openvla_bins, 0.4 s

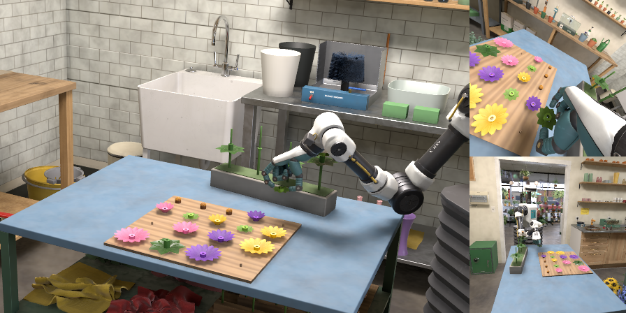R 130 96 1949, -13 98 16, -90 -19 40, 28, tips 17 17 107, 16 76 108, 7 44 64, -10 42 58, -21 41 52. Base. Camera 1702, 6 -95 -32

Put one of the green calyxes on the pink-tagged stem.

123 69 142 135 44 100 34 128 128 128 128 128 128 128 128 128 128 128 128 128 128 128 128 128 128
